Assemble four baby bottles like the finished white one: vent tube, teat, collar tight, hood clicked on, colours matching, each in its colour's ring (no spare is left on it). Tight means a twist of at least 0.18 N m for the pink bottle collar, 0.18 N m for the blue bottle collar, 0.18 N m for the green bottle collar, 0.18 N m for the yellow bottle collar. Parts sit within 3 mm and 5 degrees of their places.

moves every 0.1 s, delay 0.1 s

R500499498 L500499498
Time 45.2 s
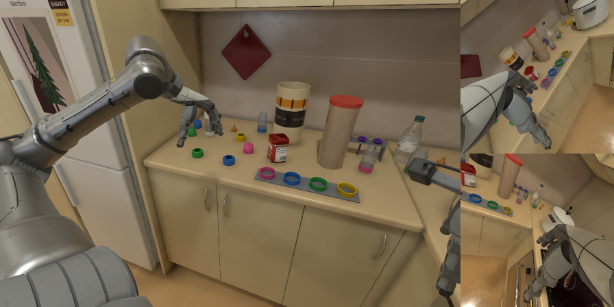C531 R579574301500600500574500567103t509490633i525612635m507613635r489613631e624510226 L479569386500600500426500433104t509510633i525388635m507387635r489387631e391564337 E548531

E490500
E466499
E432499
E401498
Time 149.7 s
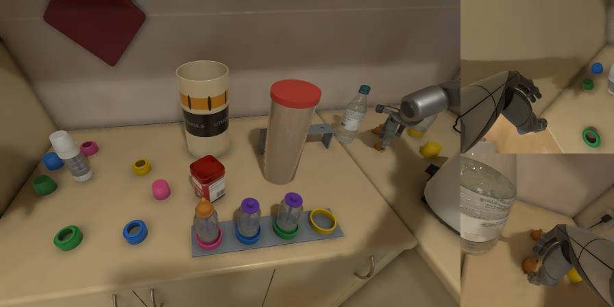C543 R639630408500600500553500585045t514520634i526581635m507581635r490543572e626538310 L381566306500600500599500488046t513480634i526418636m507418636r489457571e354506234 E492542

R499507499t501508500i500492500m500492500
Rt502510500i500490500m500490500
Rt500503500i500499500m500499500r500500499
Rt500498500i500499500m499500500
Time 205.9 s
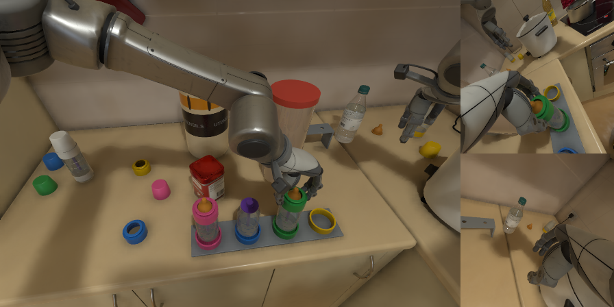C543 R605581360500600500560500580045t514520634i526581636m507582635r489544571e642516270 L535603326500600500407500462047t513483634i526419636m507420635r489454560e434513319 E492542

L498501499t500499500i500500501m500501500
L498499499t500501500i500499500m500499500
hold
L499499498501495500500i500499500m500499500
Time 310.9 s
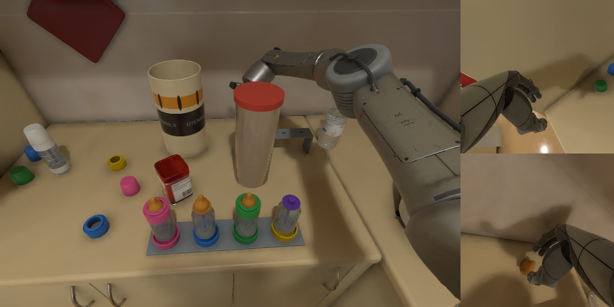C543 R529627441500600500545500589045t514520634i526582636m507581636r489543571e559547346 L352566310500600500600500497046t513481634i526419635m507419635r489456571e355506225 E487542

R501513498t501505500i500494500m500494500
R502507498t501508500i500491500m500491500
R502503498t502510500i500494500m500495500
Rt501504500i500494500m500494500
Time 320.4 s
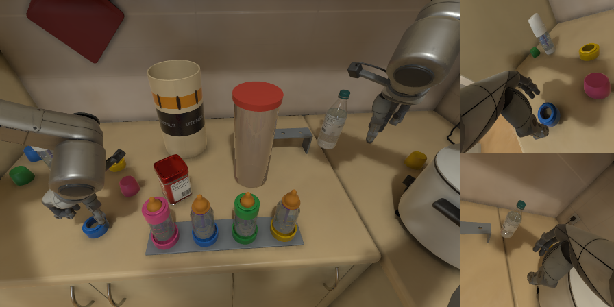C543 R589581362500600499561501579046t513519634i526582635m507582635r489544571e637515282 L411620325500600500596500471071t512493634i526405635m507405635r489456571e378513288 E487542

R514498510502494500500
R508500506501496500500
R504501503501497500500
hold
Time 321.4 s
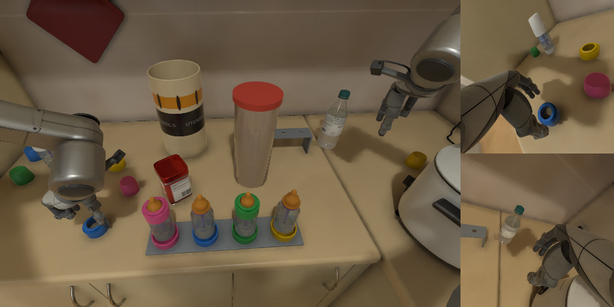C543 R596581367500600500553500585046t513519634i526582635m507582635r489544571e640518279 L411620325500600500596500471071t512493634i526405635m507405635r489456571e378513288 E487542

R498498499
hold
hold
L499506499
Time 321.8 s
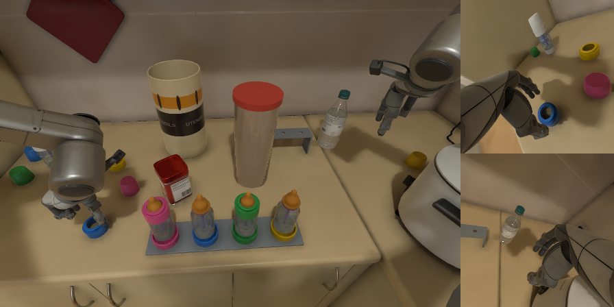C543 R595581367500600500553500585046t513519634i526582635m507582635r489544571e639517279 L411620325500600500596500471071t512493634i526405635m507405635r489456571e379513288 E487542

L499512499
L500516499
L500517500501500501500
L499516499
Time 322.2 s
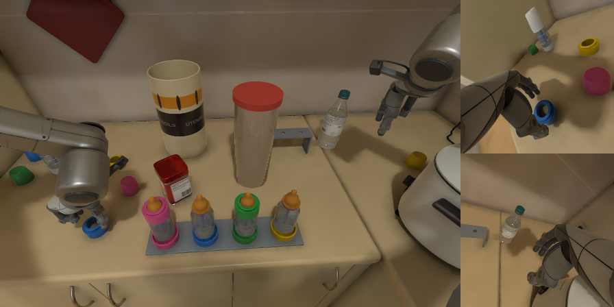C543 R595581367500600500553500585046t513519634i526582635m507582635r489544571e639517279 L411627326500600500596500471071t512493634i526405635m507405635r489456571e380518292 E487542

L499513498t500498500i500503500m500502500
L499509498t501495500i500506500m500505500
L500506499t501495500
L500503499t501495500i500506500m500505500
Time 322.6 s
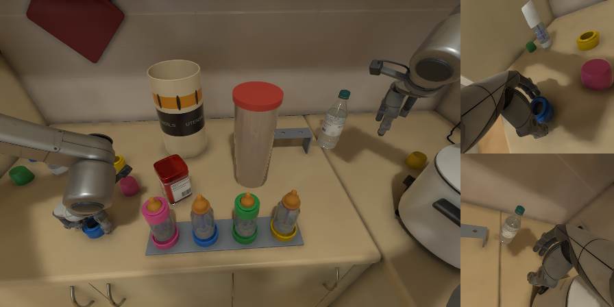C543 R595581367500600500553500585046t513519634i526582635m507582635r489544571e639517279 L411631325499600500596501471063t512489634i526410635m507409635r489456571e380522294 E487542

Lt501496500i500505500m500505500
Lt501496500i500505500m500505500
Lt501496500i500505500m500505500
Lt501496500i500505500m500505500
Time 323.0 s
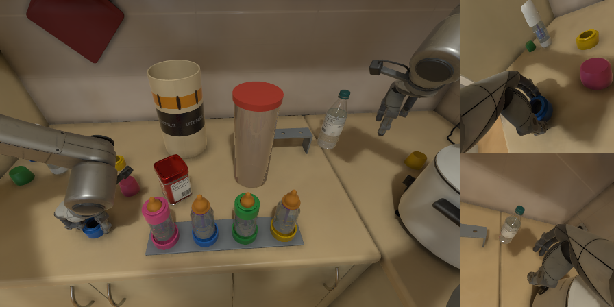C543 R595581367500600500553500585046t513519634i526582635m507582635r489544571e639517279 L411632325499600500596501471052t513485634i526417635m507415636r489456571e380522294 E487542

Lt500501500i500505500m500505500
Lt500495500i500501500m500502499
Lt501486498i499504499m500505498r500500497
Lt502476497i499507499m500507498
Lt502477496i499509499m499509498r500500497
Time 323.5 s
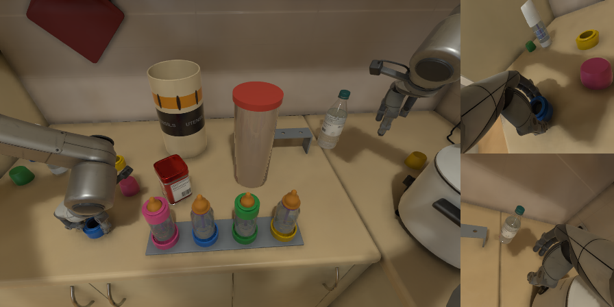C543 R595581367500600500553500585046t513519634i526582635m507582635r489544571e639517279 L411632325499600500596501471050t513483634i526418635m507417635r489456570e380522294 E487542

Lt502477496i499511498m499512497r500500497
Lt501479496i499512498r500500497
L499498499t501479496r500500497
L499491499t501478496r500499497
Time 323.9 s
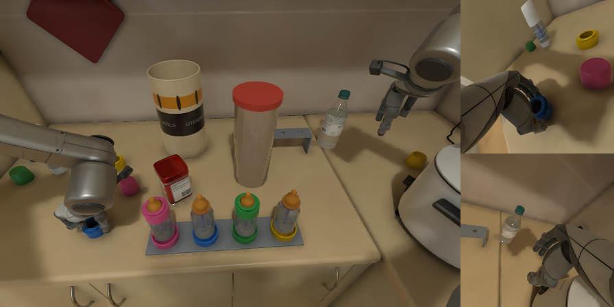C543 R595581367500600500553500585046t513519634i526582635m507582635r489544571e639517279 L411632325499600500596501471049t513482634i526418635m507417635r489456566e380522294 E487542

L500483499500499499500t501478496r500499497e501487495
L503473498500496499500t501478496r500499497
L506465498500493500500t501478496
L512459498500490500500t501478496r500499498
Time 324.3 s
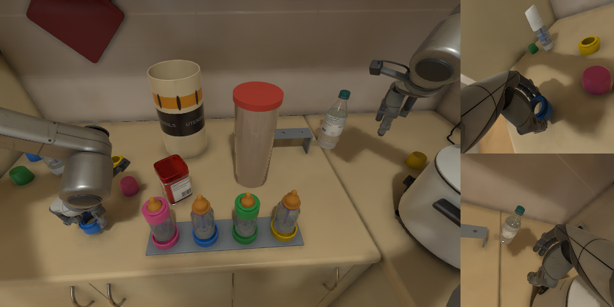C543 R595581367500600500553500585046t513519634i526582635m507582635r489544571e639517279 L412623325500600501597500475049t513482634i526418635m507417635r489455562e381514290 E487542

L519456499500487500500t501478495
L525457499499484500500t501478495r499499499
L530460499499483500500t501478495
L534463500500483500500t501478496e528483511
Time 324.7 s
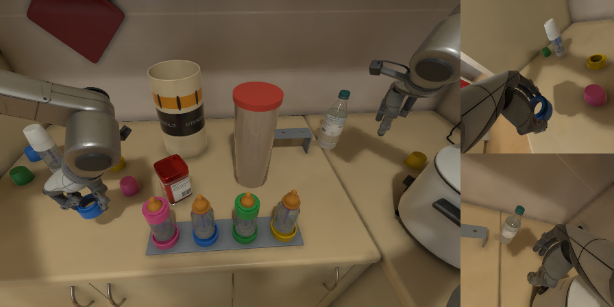C543 R595581367500600500553500585046t513519634i526582635m507582635r489544571e639517279 L421604325500600501600500496049t513482634i526418635m507417635r489454560e387505291 E487542

L537466499500482500500t501478496m500512497r500499500
L540469498499482499500t501478496
L543473498499482499500t501478496
L545477498500482499500t501478496
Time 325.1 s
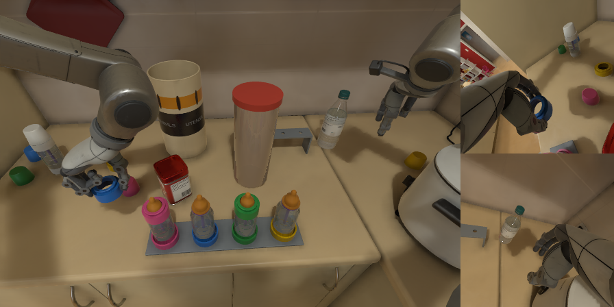C543 R595581367500600500553500585046t513519634i526582635m507582635r489544571e639517279 L438590325500600500597500522049t513482634i526418635m507417635r489453560e400500296 E487542

L546481497500483500500t501478496e537495515
L547485495499484500500t501478496e539497514
L549488494500484499500t501478496e538501514
L549493493500484499500t500478496e537505514
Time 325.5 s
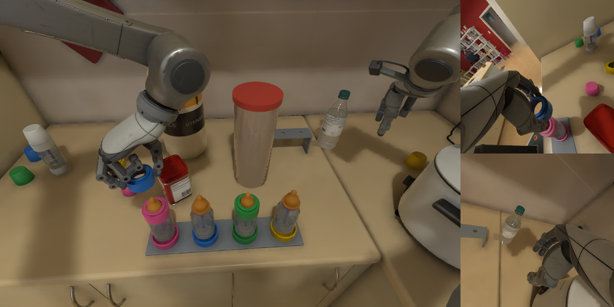C543 R595581367500600500553500585046t513519634i526582635m507582635r489544571e639517279 L459582324499600500589501547049t513482634i526418635m507417635r489453560e416498302 E487542

L547498493500485499500t500478496e537507513
L540504493500488499500t500478496e532509511
L532508493500490499500t500478496
L521510494500493499500t500478496
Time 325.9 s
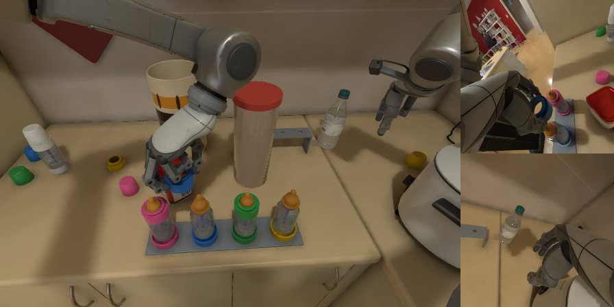C543 R595581367500600500553500585046t513519634i526582635m507582635r489544571e639517279 L478582321499600500577501564049t513482634i526418635m507417635r489453560e430500306 E487542

L512511496500496499500t500478496
L504509498500498499500t500478496
L500506498500499499500t500478496
Lt500478496
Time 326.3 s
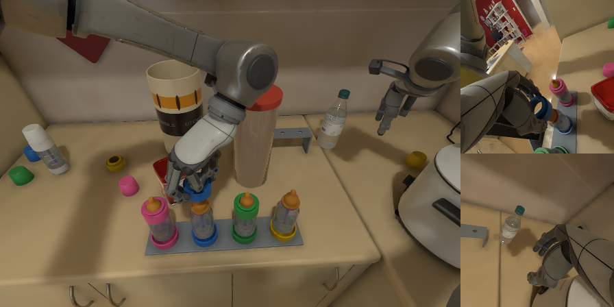C543 R595581367500600500553500585046t513519634i526582635m507582635r489544571e639517279 L483586321499600500573501568049t513482634i526418635m507417635r489453560e432503308 E487542

Lt500478496
Lt500478496
L500500499t500478496
Lt500478496
Lt500478496
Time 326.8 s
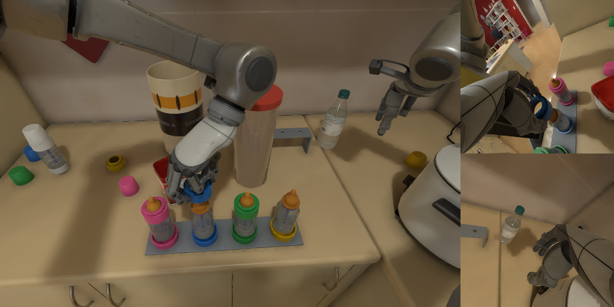C543 R595581367500600500553500585046t513519634i526582635m507582635r489544571e639517279 L483587321500600500573500568049t513482634i526418635m507417635r489453560e432503309 E487542

L499500498t501474495i498513498m500513497
L498507498t502467492i498517497m500517496
L498514499t502465491m499517495
L498519499t502464490i498518496m499518495
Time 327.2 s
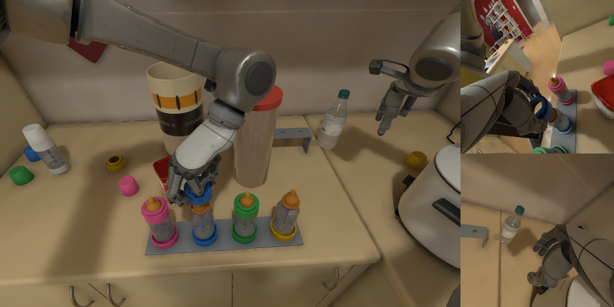C543 R595581367500600501553500585046t513519634i526582635m507582635r489544571e639517279 L483590321500600500573500568048t513482634i526419635m507417635r489453560e432505310 E487542

L498521499t502464490
L499521499t502464490
L499518498t502464490
L499513498t502464490
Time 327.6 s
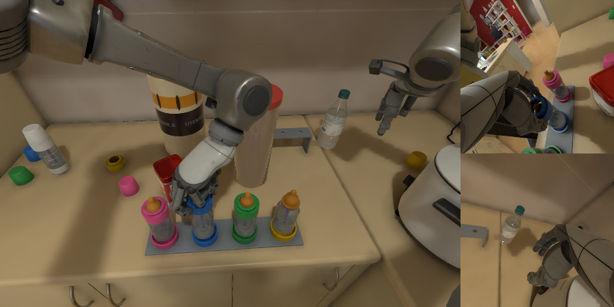C543 R595581367500600500553500585046t513519634i526582635m507582635r489544571e639517279 L482599321500600500573500568048t513482634i526419635m507417635r489453560e433511312 E487542

L499509498t502464490
L499506499500502499500t502464490
L499505499500506500500t502464490
L499506499501511500500t502464490e509500501
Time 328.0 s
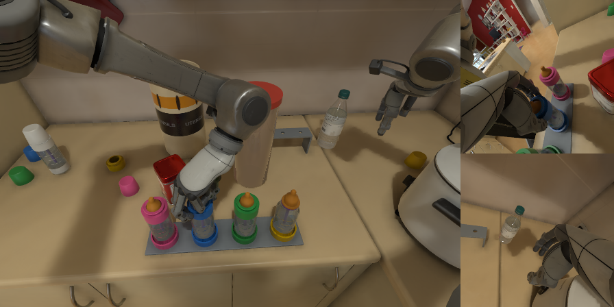C543 R595581367500600501553500585046t513519634i526582635m507582635r489544571e639517279 L482602321500600499576500565048t513482634i526419635m507418635r489453560e434513313 E487542

L499507499501516500500t502464490e511499500
L499507499500524500500t502464490e512499500
L499507500500532500500t503464490e513496499
L499507500500540500500t503464490e512492497
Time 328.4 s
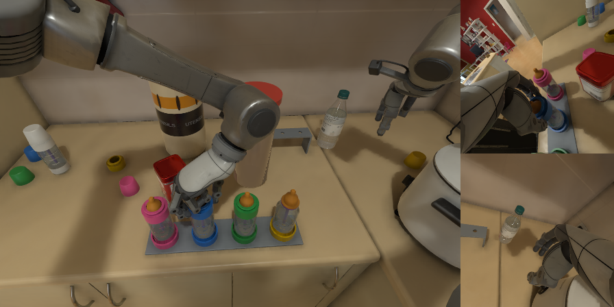C543 R595581367500600501553500585046t513519634i526582635m507582635r489544571e639517280 L482603321500600500594500535048t513482634i526419635m507418635r489453560e438510312 E487542

L499507499500547500500t503464490e510490495
L500507499500549500500t503464490e505489495
L499507499500549500500t503464490e499489494
L499507499500550500500t503464490e493489494
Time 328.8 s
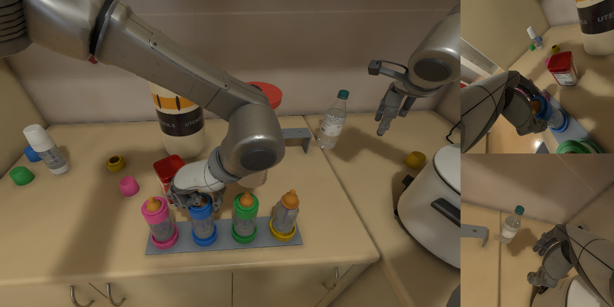C542 R595581367500600501553500585046t513519634i526582635m507582635r489544571e638517280 L482603321500600500594500465048t513483634i526420635m507418635r489453560e438503309 E487542

L499507499501550500500t503464490e487490494
L499507498501549500500t503464490e482491494
L499507498500549500500t503464490e474494494
L499507498500550500500t503464491e466496493
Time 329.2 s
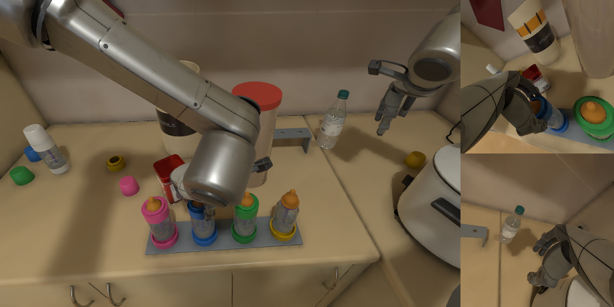C542 R595581367500600501553500585046t513519634i526582635m507582635r489544571e638517281 L483603322500600500545500410048t513483634i526420635m507418635r489453560e429497305 E487542

L499507498500550500500t503464491e460500492
L498507498500549500500t503464491e456501489
L498507498500548499500t503464491e457501487
L498506498500543499500t503464491
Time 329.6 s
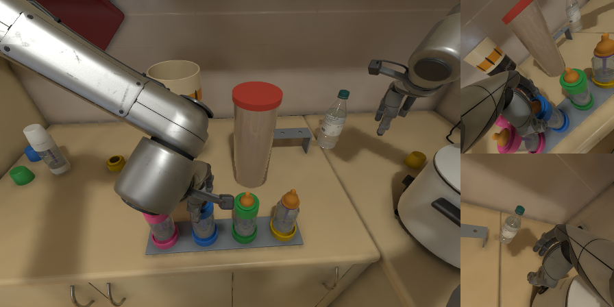C542 R595581367500600501553500585046t513519634i526582635m507582635r489544571e639517280 L483603321500600500472500404048t513483634i526420635m507418635r489453560e412494299 E487542

L498506499500537500500t503464491
L498506499500528500500t503464490
L498506499499519499500t503464490
L498506499499510499500t503464491
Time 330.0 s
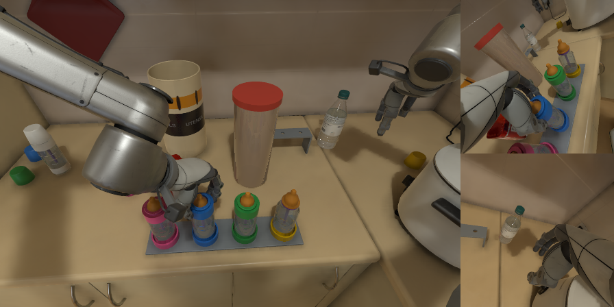C542 R595581367500600501553500585046t513519634i526582635m507582635r489544571e639517280 L483603321500600500434500425048t513483634i526420635m507418635r489453560e406491294 E487542

Lt503464491
Lt503464491
Lt503464490
Lt502472494i499513498m500513497
L498502499t501490499i499504499m500505499
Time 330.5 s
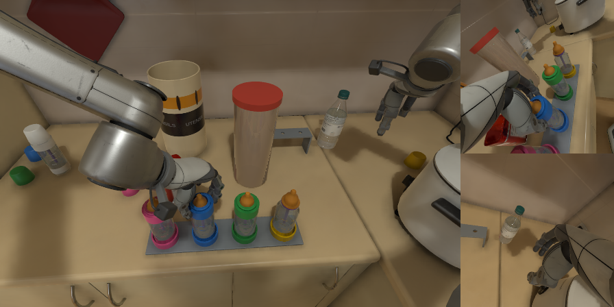C542 R595581367500600501553500585046t513519634i526582635m507582635r489544571e639517280 L483603321500600500432500426048t513483634i526420635m507418635r489453560e406491293 E487542

L498498499t500501500i500499500m499500500
L498498499m500499500
L499498499500498500500i500499500
L499499498500488500500t500500499m500499500
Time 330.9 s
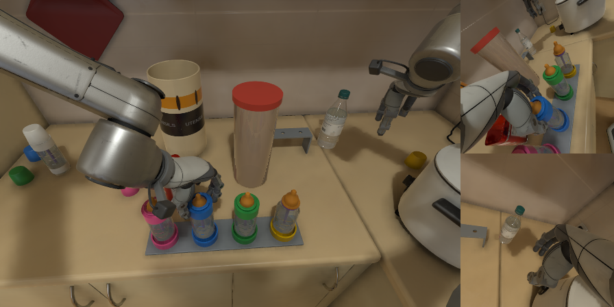C543 R595581367500600500553500585046t513519634i526582635m507582635r489544571e639517279 L483602321500600500433500426052t513485634i526418635m507416635r489453560e406490292 E487542

L499499498500475500500t500502500i500497500m500497500e505511511
L499499499500461500500t499505500i500493500m500493500r500501503
L500500500500452501500t499506500i500491500m500492500r500503507e537506520
L500500500501448501500t499503500i500494500m500495500r501503507
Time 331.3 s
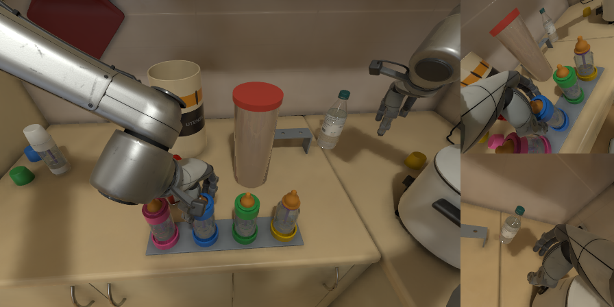C543 R595581367500600501553500585046t513519634i526582635m507582635r489544571e639517280 L483602321501600499481499402063t512490633i526411635m507410635r489455563e413494298 E487542

L501499499501448501500m500499500r501502507e552504517
L500500498500448501500t500499500
L498500498500447501500r500500503
L498500499500448501500e538512510
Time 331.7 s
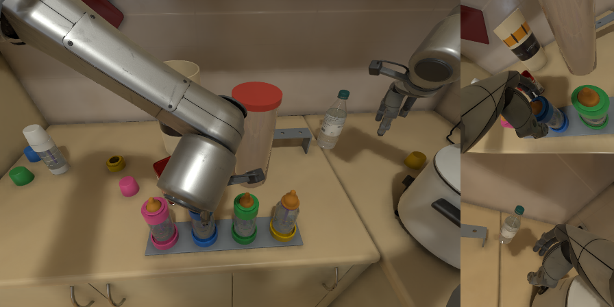C543 R595581367500600500553500585046t513519634i526582635m507582635r489544571e639517280 L482602321501600500557499418065t512490633i526409635m507409635r490457570e431497305 E487542

L499500499500448501500
L499500499500448501500
L499500499499448501500
L499500499499447500500
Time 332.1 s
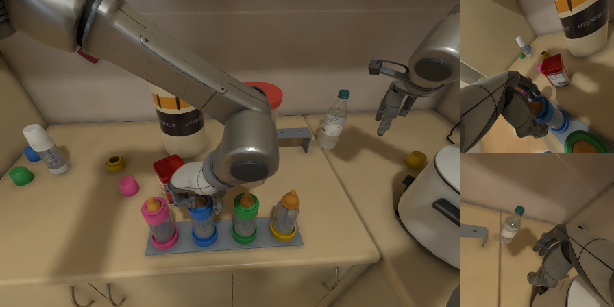C543 R595581367500600501553500585046t513519634i526582635m507582635r489544571e639517280 L482602321500600500599500483065t512490633i526409635m507409635r489456571e439503309 E487542

L499500498500447500500e500518509
L499500498500448500500
L499500498499448500500
R499499498 L499500499499448499500e480515505
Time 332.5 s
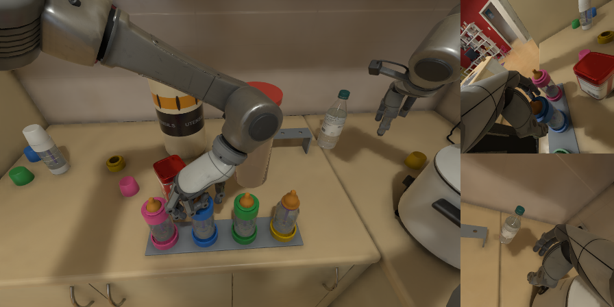C543 R595581367500600501553500585046t513519634i526582635m507582635r489544571e639517279 L482602320499600500581500559065t512490633i526409635m507409635r489456571e436510312 E487542

L499500500500448499500
L499499499500448499500
L499499499500449499500t500497500i500502500m500502500
L499500499500456499500t501494500i499506500m500505500
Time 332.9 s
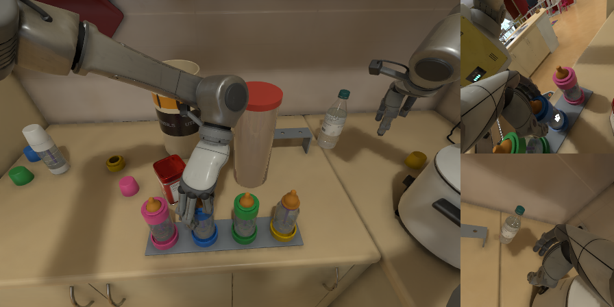C543 R595581367500600500553500585046t513519634i526582635m507582635r489544571e639517279 L482602320499600500516500599064t512490633i526409635m507409635r489456571e423514312 E487542

L499499499500467499500
L499499499500481499500t501495500i500506500m500505500e486501497
Lt501496500i500505500m500505500
L500499499t501496501i500504500m500505500
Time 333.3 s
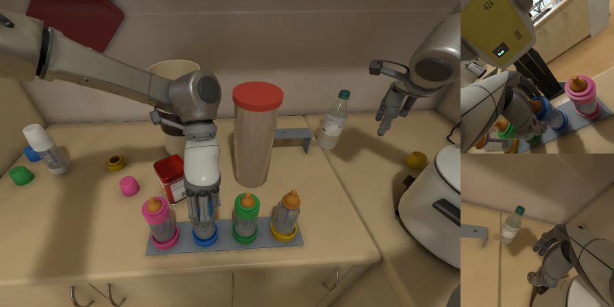C543 R595581367500600500553500585046t513519634i526582635m507582635r489544571e639517279 L483602320499600500484500599052t513484633i526416635m507415635r489456571e416514310 E487542

Lt500500501i500499500m499500500
Lt501487499i500505500m500505499r500500499
Lt502474495i499511499m500511497r500500497
L499502499500503500500t503465491i498517497m500517495
